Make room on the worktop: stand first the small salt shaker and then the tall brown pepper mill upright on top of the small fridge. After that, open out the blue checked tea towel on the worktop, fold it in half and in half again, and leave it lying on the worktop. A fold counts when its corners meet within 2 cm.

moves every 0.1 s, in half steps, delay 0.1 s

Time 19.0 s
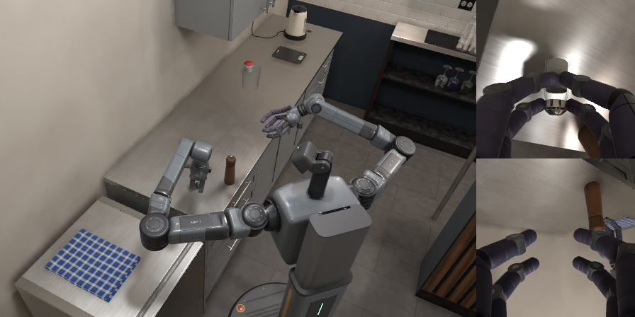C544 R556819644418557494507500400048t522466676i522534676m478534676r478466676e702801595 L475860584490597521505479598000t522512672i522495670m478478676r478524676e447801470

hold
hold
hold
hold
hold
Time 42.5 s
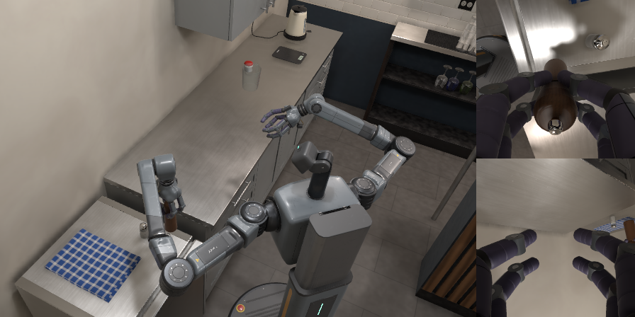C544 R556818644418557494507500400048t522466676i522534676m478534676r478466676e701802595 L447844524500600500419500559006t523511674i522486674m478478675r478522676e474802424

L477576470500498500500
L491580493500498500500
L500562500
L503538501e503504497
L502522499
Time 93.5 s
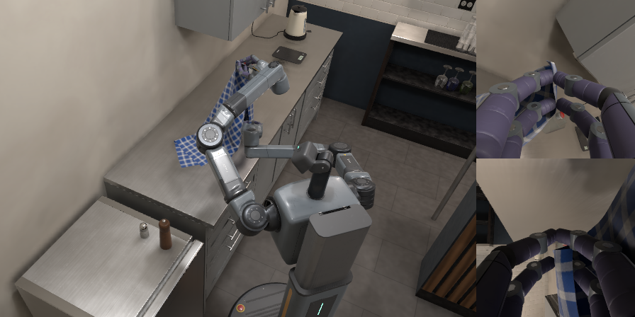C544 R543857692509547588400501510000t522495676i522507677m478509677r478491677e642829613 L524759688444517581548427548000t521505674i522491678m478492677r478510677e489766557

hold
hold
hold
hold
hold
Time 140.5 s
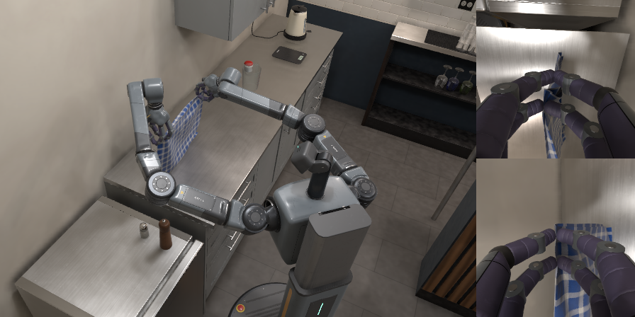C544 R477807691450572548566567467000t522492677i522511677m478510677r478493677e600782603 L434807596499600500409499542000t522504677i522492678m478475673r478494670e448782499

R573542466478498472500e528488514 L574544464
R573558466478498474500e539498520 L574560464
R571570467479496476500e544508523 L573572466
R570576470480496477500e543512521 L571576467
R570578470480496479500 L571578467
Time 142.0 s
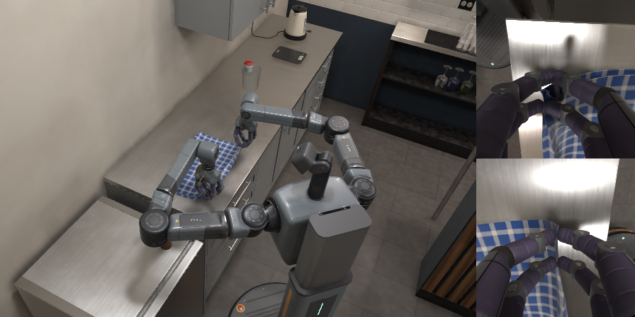C544 R534865664497600502590503457000t522492677i522511677m478510677r478493677e634795616 L491864569499600500409499541000t522504677i522492678m478475673r478493670e446801473

R553542475496498495500 L554542473e502498499
R545534478 L547534477
R538528481499498498500 L538528483
R523518488 L522516490
hold
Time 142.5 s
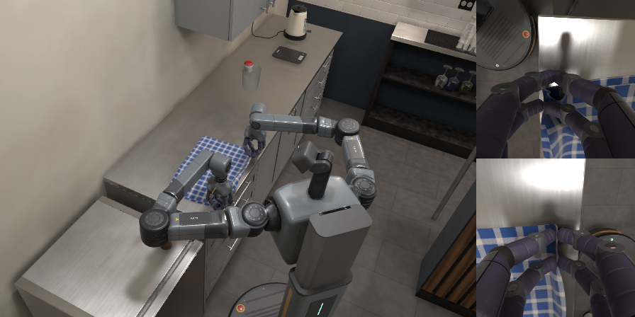C544 R545874658500600501591501459000t522492677i522511677m478510677r478493677e645797617 L503873564499600500409500542000t522504677i522492678m478475673r478493670e446801474

R500498500498500501500
hold
R500500500
hold
hold
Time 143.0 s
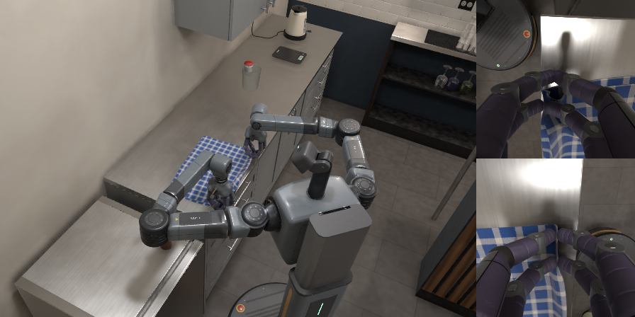C544 R545874658499600500591501459000t522492677i522511677m478510677r478493677e645797617 L503873564500600500409500542000t522504677i522492678m478475673r478493670e446801474

L499500498
hold
hold
hold
hold
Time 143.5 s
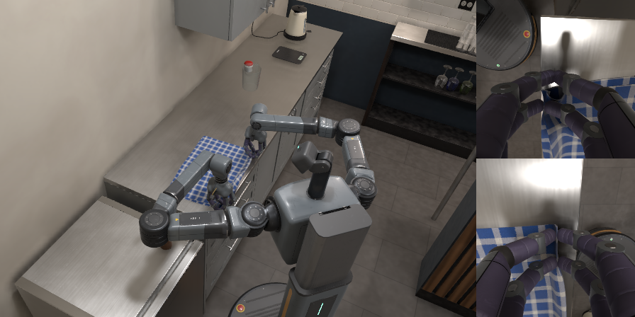C544 R545874658499600500591501459000t522492677i522511677m478510677r478493677e645797617 L502873564500600500409500542000t522504677i522492678m478475673r478493670e446801474

Rt500527484i500461475m500461475r500539474 Lt500474484i500541473m500528489r500479485
Rt500510492i500480488m500480488r500518488 Lt500492493i500520487m500517496r500498497
Rt500491498i500505497m500505497r500492497 Lt500513498i500493496m500505501r500522504
Rt500484500i500514499m500514499r500482499 Lt500516499i500483499m500499503r500530506
Rt500483501i500517501m500517500r500480500 Lt500517501r500530505
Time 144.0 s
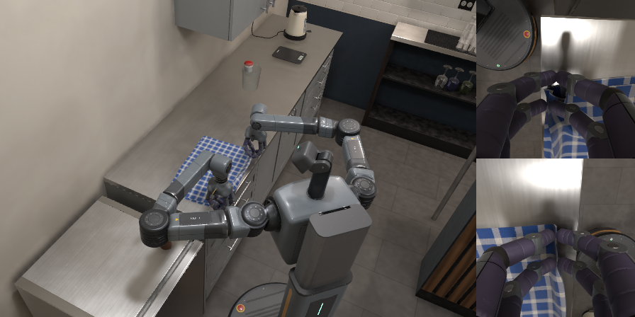C544 R545874658499600500591501459010t522484675i522514674m478514675r478487674e645797617 L502873564500600500409500542008t522515675i522488674m478480674r478510673e446801474

Rt500490501i500512502m500512501r500486501 Lt500510501r500516502
Ri500504501m500504501r500495501 Li500495500r500505500
Rt500501500r500500501 Lr500499500
Rm500499500
hold
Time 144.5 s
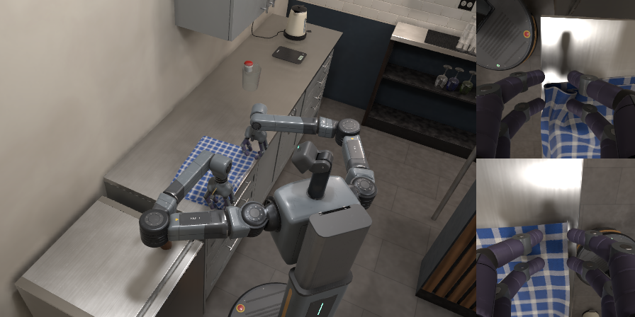C544 R545874658499600500591501459030t522475676i522525676m478525676r478474676e645797617 L502873564500600500409500542030t522524676i522476676m478476676r478525676e446801474

Rr500501500
hold
hold
R500472500 L501472502
R500442500t500496500i500504500m500505500r500496500 L499442504t500505500i500495500m500495500r500504500
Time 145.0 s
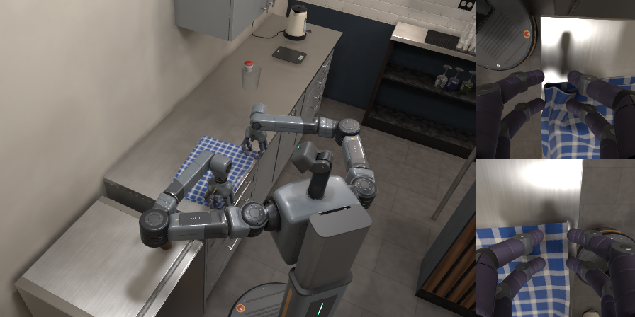C544 R545872658499600500591500459030t522475676i522525676m478524676r478475676e645797617 L502871564500600500409500542030t522524676i522475676m478476676r478525676e446801474

R495424491500510500500t500487500i500513500m500513500r500487500 L491428518500510500500t500513500i500487500m500487500r500513500
R488428479500522500500i500512500 L482430534500522500500
R482450472500530500500e490472497 L473450550500530500500
R479476469499534498500e489478498 L467474558500534500500e499478540
R478486467499536498500e487486498 L466486560498536501500e498474543
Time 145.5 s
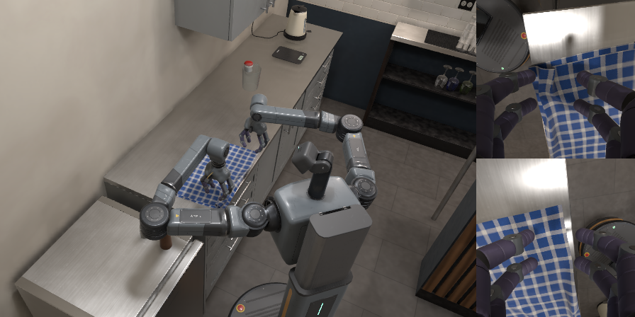C544 R541856653500600500580501440055t522463676i522537676m478537676r478463676e644790616 L497856574500600500420500560055t522537676i522463676m478463676r478537676e445797481

R476486466500536500500e487488498 L464486561500536500500e500478542
R478486465500536500500 L466488560500538500500
R479486465500538500500 L466488560503538501500
R478486465498538501500 L466488560503536501500
R478486467498536501500 L465486559503536501500
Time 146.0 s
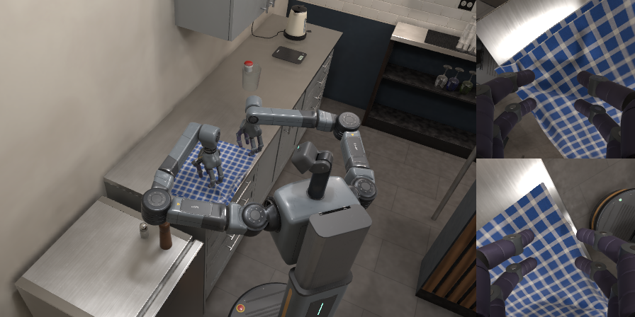C544 R535852643500600501554501416055t522463676i522537676m478537676r478462676e640787615 L487852591500600499446501584056t522537676i522463676m478463676r478538676e445792494

R478486467500536500500 L465486559501536502500
R478488467500536500500e482482496 L468488560501536502500
R478486465500536500500 L468488560502536499500
R479486465500536500500 L466486560502538499500e509482539
R478486465498536501500 L465486559503538501500
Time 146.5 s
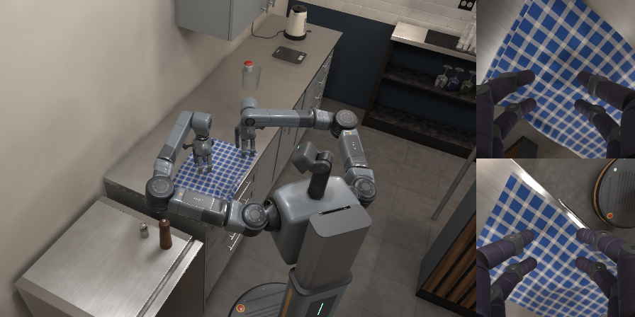C544 R529849634500600501522501402055t522463676i522537676m478537676r478462676e636783614 L478849607501600499478501598056t522537676i522463676m478463676r478538676e447788506

R478486467498536501500 L466486560503536501500
R480486467500538500500 L466488560501536502500
R478486467500538500500 L466486560503536501500
R478486467500536500500e478482493 L465486559503536501500
R478486467500536500500e480480492 L465486559503536501500
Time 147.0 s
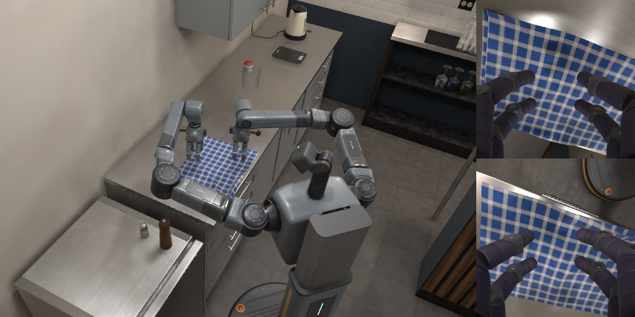C544 R523845625500600501486501401055t522463676i522537676m478537676r478462676e631780613 L468845624500600500513500599056t522537676i522463676m478463676r478538676e452786520

R478486465500536500500e478484493 L468486560501538502500
R480486467498536501500e480484492 L469488557501536502500
R485490474498528501500e485490494 L474490547502528499500
R487492481500520500500 L480492534502520499500
R492496490500512500500 L489496518503512501500
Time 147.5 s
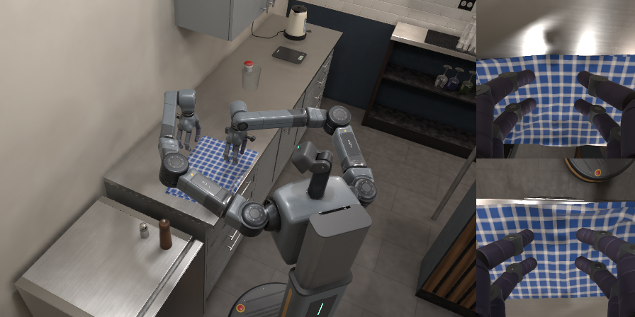C544 R518842617500600501458501409055t522463676i522537676m478537676r478462676e626776611 L460842638501600499541500591056t522537676i522463676m478463676r478538676e458785533

R499498496
hold
L502498499
L501500497500498500500m500501500
L497504492500490500500t500495499i500507499m500507499r500493499
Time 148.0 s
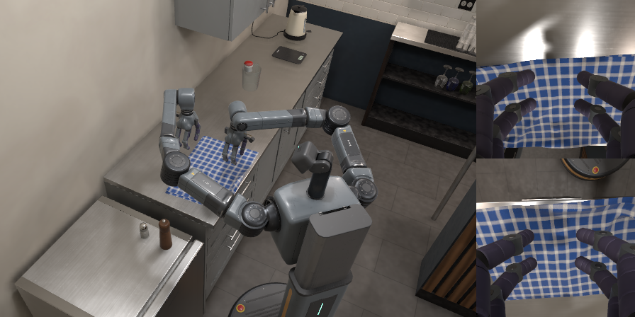C544 R518842617500600500457500410055t522463676i522537676m478537676r478462676e626776611 L460842638500600500543500590056t522537676i522463676m478463676r478538676e458785533

L494508483500482500500t500498500i500502500m500502500r500498500
L493510473500474500500t500494499i500509498m500509498r500491498
L491512467500466500500t500501501i500498501m500498501r500501501
L493514467500464500500m500497501r500502501
L491516467500464500500i500496501m500495501
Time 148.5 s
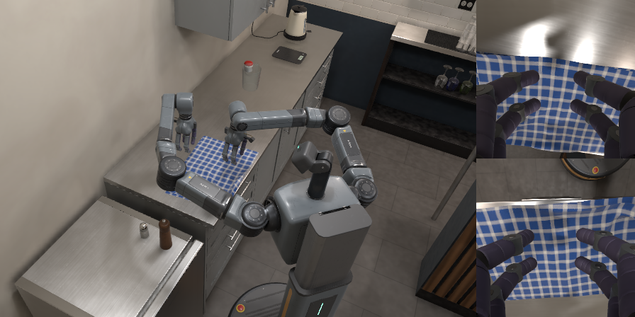C544 R517842617500600500457500410055t522463676i522537676m478537676r478462676e626776611 L458845632500600500518500598049t522534676i522466676m478466676r478534676e454786526

L491516467500464500500m500498500
L491516467498464501500
L491514467498464501500
L491514467499464498500
L490514465499464498500
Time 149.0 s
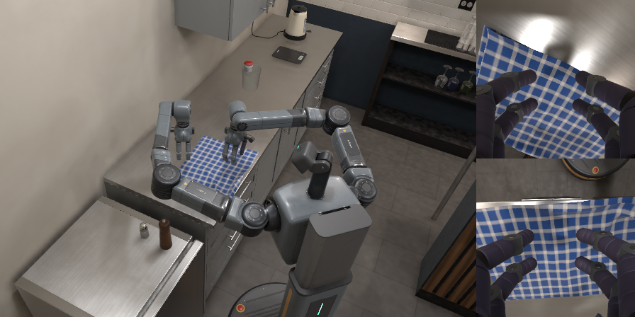C544 R518842617500600500457500410055t522463676i522537676m478537676r478462676e626776611 L455849623500600500483500599051t522535676i522465676m478465676r478535676e450789516

L490516465500466500500
L491516467500466500500e491500469
L491516467500464500500
L491514467500464500500
L491514467498464501500
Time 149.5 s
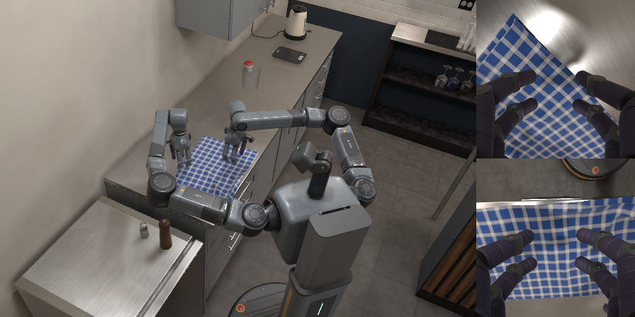C544 R518842617500600500457500410055t522463676i522537676m478537676r478462676e626777611 L452854613500600501451499587051t522535676i522465676m478465676r478535676e447790507

L491514467498464501500
L491514467499466498500
L491516467499466498500
L491516467500464500500
L491516467500464500500
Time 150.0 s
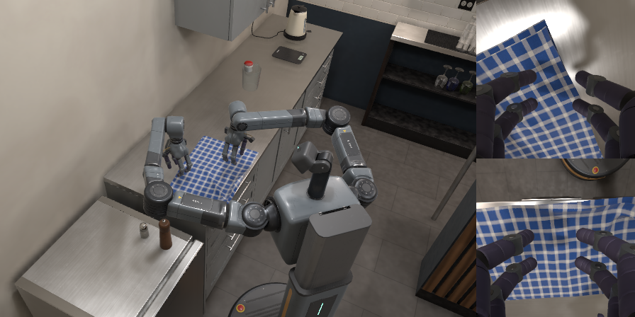C544 R517842617500600500457500410055t522463676i522537676m478537676r478462676e626777611 L450858604500600500424500565051t522535676i522465676m478465676r478535676e446793498

L493514467500464500500
L493514467500464500500
L491520467500466500500
L491540474498472501500
L493558481497480499500
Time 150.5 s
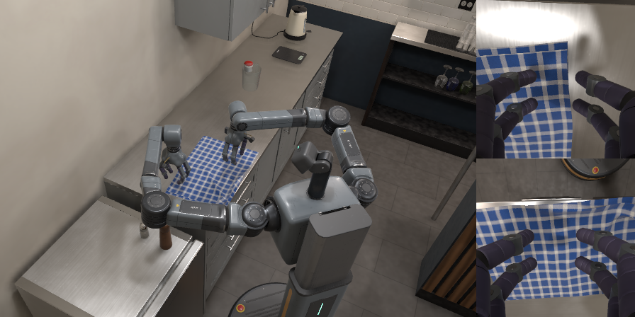C544 R518842616500600500457500410055t522463676i522537676m478537676r478462676e626777611 L447864596499600500407499538051t522535676i522465676m478465676r478535676e445796489

L499556492499490498500
L499542498
L500520500
hold
L502498499
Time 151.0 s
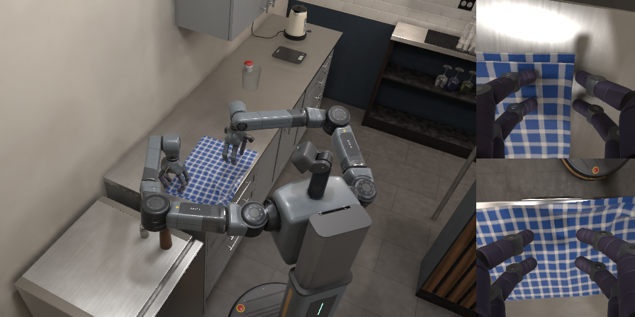C544 R517842617500600500457500410055t522463676i522537676m478537676r478462676e626777611 L447874594500600500406500533051t522535676i522465676m478465676r478535676e445798489

hold
hold
L500500500
hold
L500500500
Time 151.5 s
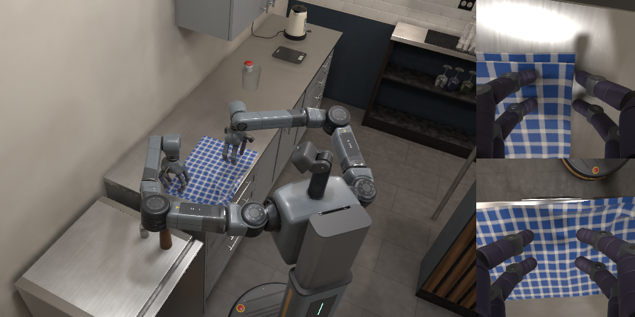C544 R517842617500600500457500410055t522463676i522537676m478537676r478462676e626777611 L447874594500600500406500534051t522535676i522465676m478465676r478535676e445798489

hold
hold
Lt500495500i500504500m500505500r500495500
Lt500494500i500505500
Lt500494500i500505500m500506500r500495500
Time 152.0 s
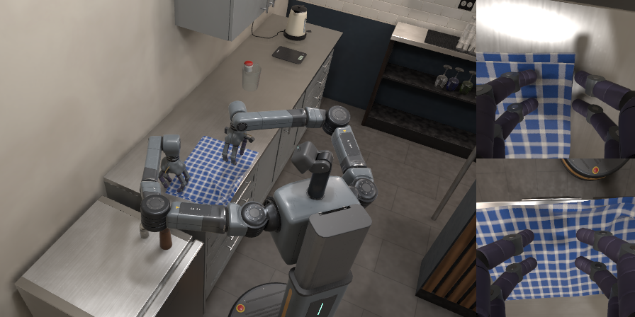C544 R517842617500600500457500410055t522463676i522537676m478537676r478462676e626777611 L447874594500600500406500533045t522531676i522468676m478468676r478532676e445798489

Lt500494500i500505500m500505500r500495500
Lt500494500i500505500m500505500r500495500
Lt500494500i500505500m500506500r500495500
Lt500494500i500505500m500506500r500495500
Lt500494500i500505500m500506500r500495500
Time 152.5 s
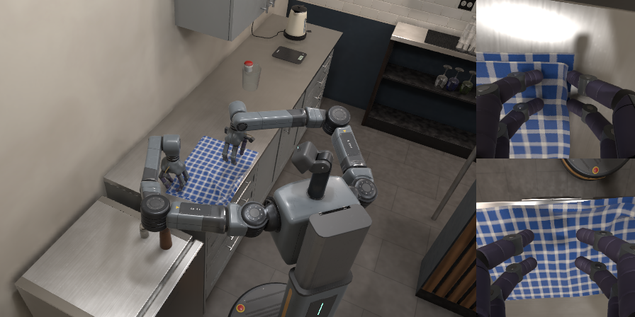C544 R517842617500600500457500410055t522463676i522537676m478537676r478462676e626777611 L447874594500600500406500534026t522521676i522476676m478477676r478524676e445798489

Lt500494500i500505500m500506500r500495500
Lt500494500i500505500m500506500r500495500
Lt500494500i500505500m500506500r500495500
Lt500494500i500505500m500506500r500495500
Lt500494500i500505500m500506500r500494500
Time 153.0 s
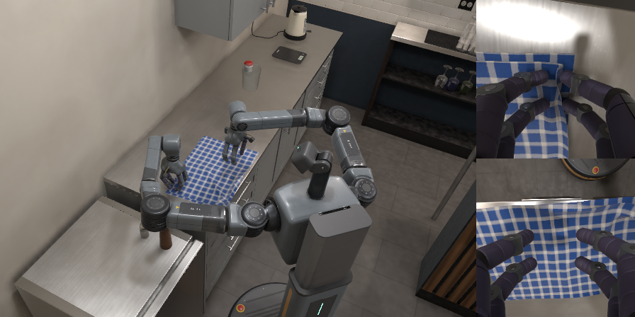C544 R517842617500600500457500410055t522463676i522537676m478537676r478462676e626777611 L447874594500600500406500534011t522512676i522482676m478484676r478518676e445798489

Lt500494500i500505500m500506500r500494500
Lt500494500i500505500m500506500r500494500
Lt500494500i500505500m500506500r500494500
Lt500495500i500505500m500506500r500494500
Li500507499m500507499r500494499
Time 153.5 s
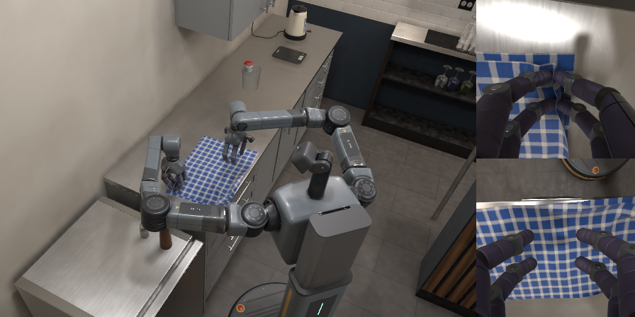C544 R517842617500600500457500410055t522463676i522537676m478537676r478462676e626777611 L447874594500600500406500534001t522506677i522486677m478491677r478511677e445798489

Lt500497499i500503499m500507499r500493499
Lt500497498r500495498
Lt500485493i500519492m500519491r500481491
Lt500476486i500534482m500533480r500467481
Lt500468480i500544472m500543469r500456470
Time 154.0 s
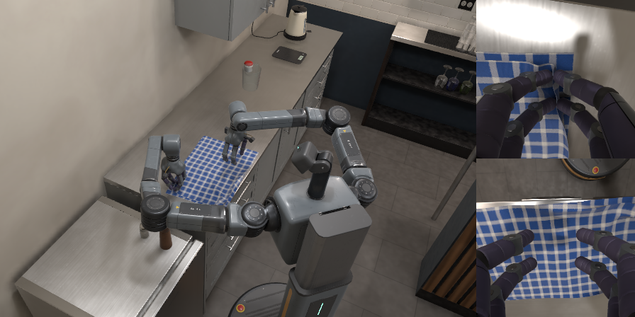C544 R517842617500600500457500410055t522463676i522537676m478537676r478462676e626777611 L447874594500600500406500534000t522505677i522487677m478493678r478511677e445798489

Lm500543470r500456471
Li500544473
hold
hold
L499486498
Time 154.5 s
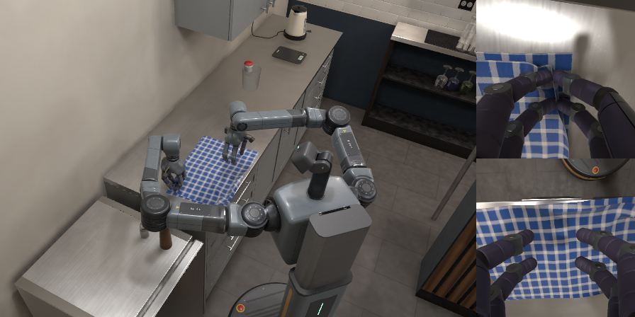C544 R517842617500600500457500410055t522463676i522537676m478537676r478462676e626777611 L447874594500600500406500534000t522505677i522487677m478493677r478510677e445798489

L499474496
L498474488
L499486479
L499504484
L499518492
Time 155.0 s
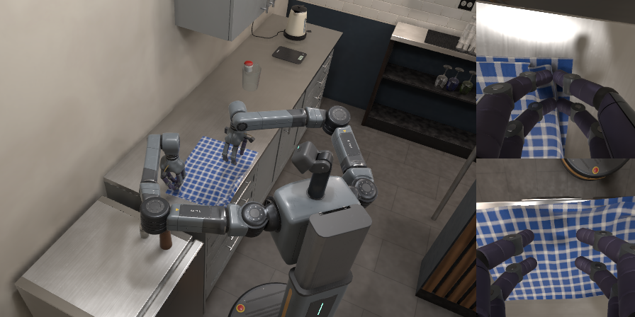C544 R518842616500600500457500410055t522463676i522537676m478537676r478462676e626777611 L446870591500600500406500534000t522505677i522487677m478493677r478510677e445799485

L499516498
L500506500
hold
hold
hold
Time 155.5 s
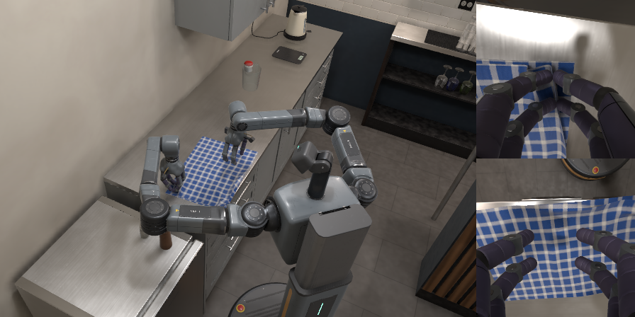C544 R518842617500600500457500410055t522463676i522537676m478537676r478462676e626777611 L446872591500600500406500534000t522505677i522487677m478493677r478510677e445799485

hold
hold
L500502500
Lt500470481i500543473m500542471r500457472
L502504499t500481488i500531483m500529481r500469482
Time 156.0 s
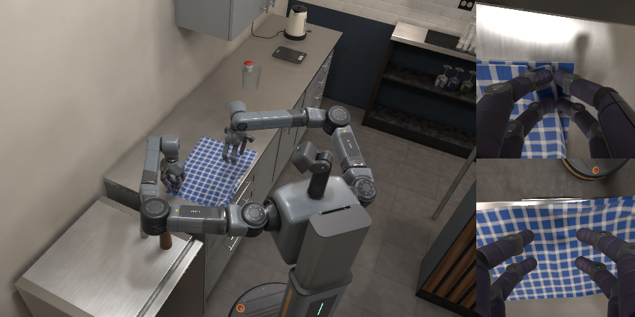C544 R517842617500600500457500410055t522463676i522537676m478537676r478462676e626777611 L446872591500600500406500534000t522505677i522487677m478493677r478510677e445799485

L500504500t500504496i500507494m500503494r500495494e501492497
Lt500520499i500489499m500483498r500514498
Lt500522500i500484500m500480499r500518500
Lt500518501i500483502m500480501r500518501
L502500499t500506500i500492501m500491501r500508501
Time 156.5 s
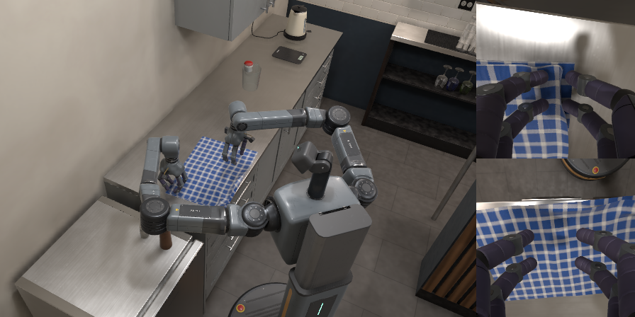C544 R517842617500600500457500410055t522463676i522537676m478537676r478462676e626777611 L446873591500600500406500534033t522527676i522475676m478475675r478525675e445798485

Li500498500m500498500
Lt500498500m500501500r500499500
Lm500501500r500499500
L500500500
hold
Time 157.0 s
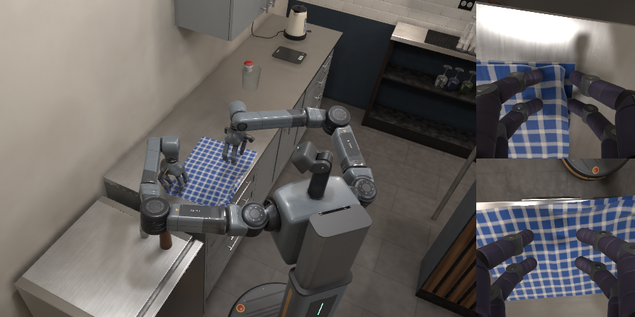C544 R517842617500600500457500410055t522463676i522537676m478537676r478462676e626777611 L446873591500600500406500534034t522526675i522473676m478473675r478527676e445798485

hold
hold
R500520500500496500500 L500472500t500510500i500491500m500491500r500509500
R497544499500492500500 L501446502500502500500t500511500i500489500m500489500r500511500
R497566499500490500500e494526506 L506436511500510500500
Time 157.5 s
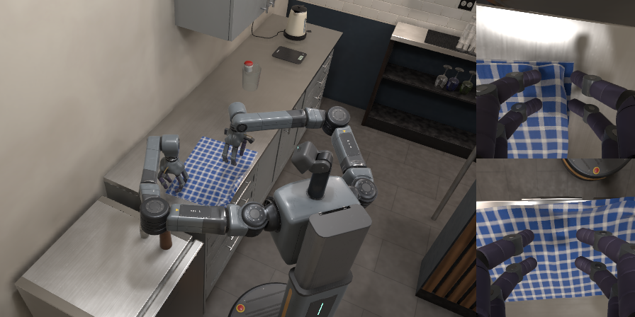C544 R517846616500600500460501409055t522463676i522537676m478537676r478462676e626779612 L446867591500600500406500534048t522534676i522467676m478467676r478533676e445797485

R498580501500488500500e498530507 L509442520500520500500i500496500
R504586501498490501500e505534509 L512464528498528501500
R511582501498492501500e511532509 L514488533498534501500
R516564503 L512500534500536500500
R516544503 L514500533500536500500
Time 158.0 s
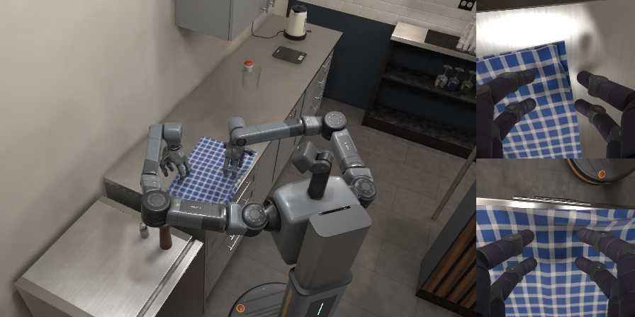C544 R519869617501600499467500406055t522463676i522537676m478537676r478462676e626787614 L449859599500600500421500561055t522537675i522463676m478462676r478538676e445794493

R509520501 L513500531500536500500
L514500533503534501500
R500500500 L513500531503534501500
L513500531500536500500
L512498534500536500500
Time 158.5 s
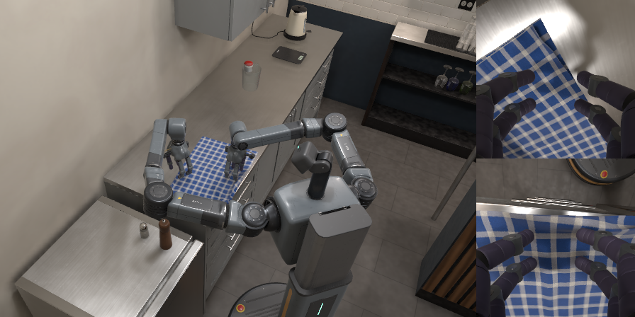C544 R520871617500600500467500406055t522463676i522537676m478537676r478462676e627788614 L453859607500600500443500582055t522537675i522463676m478462676r478538676e446793502

L514498533500534500500
L514500533500534500500e507490533
L514500533500536500500e509488531
L514500533502536499500
L513500531503534501500
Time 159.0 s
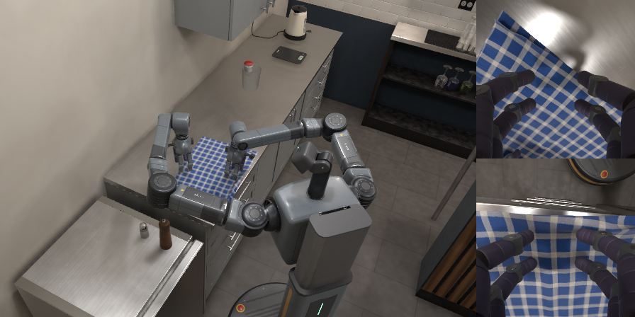C544 R520871617500600500467500406055t522463676i522537676m478537676r478462676e627789614 L456859617500600500474500596055t522537675i522463676m478462676r478538676e448791511

L513500531501534502500
L511500532500534500500
L514500533500534500500
L514498533500536500500
L514500533502536499500
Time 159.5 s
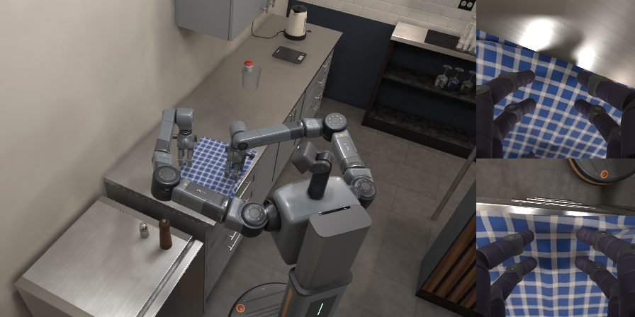C544 R520871617500600500467500406055t522463676i522537676m478537676r478462676e627788614 L460859626500600499507501600055t522537675i522463676m478462676r478538676e451791521

L514504533502534499500
L514522535500530500500
L515540537501526502500
L510552530501516502500
L507546521
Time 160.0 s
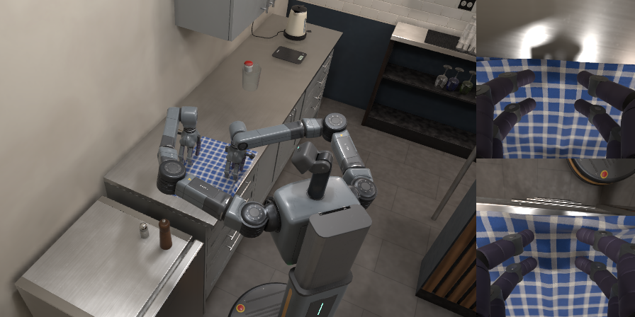C544 R520871617500600500467500406055t522463676i522537676m478537676r478462676e627788614 L463867635500600499532501595055t522537675i522463676m478462676r478538676e455793530

L505528509502500499500
hold
hold
hold
R494508506 L500508500
